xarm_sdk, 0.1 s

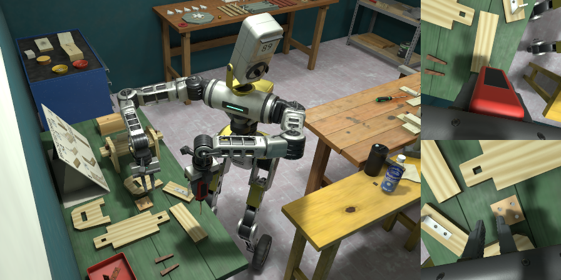R 462 -208 912, 13 20 -97, 74 -67 -4, 20. L 481 41 1047, -4 -8 -100, -88 48 0, 42. Base. Camera 1267 475 1988, -70 -35 -63, -46 89 1
right.set_servo_cartesian([461.6, -208.2, 911.6, -177.9, -13.7, 47.4])
right.set_gripper_position(153)
left.set_servo_cartesian([481.2, 40.7, 1047.4, 179.9, -5.0, -118.9])
left.set_gripper_position(323)
base.move(0.0, 0.0, 0.0)

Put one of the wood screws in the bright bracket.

right.set_servo_cartesian([483.3, -237.9, 896.4, -179.5, -17.0, 59.8])
left.set_servo_cartesian([481.1, 40.8, 1048.4, 179.9, -5.0, -118.9])
left.set_gripper_position(246)
base.move(0.2, 0.1, 0.0)
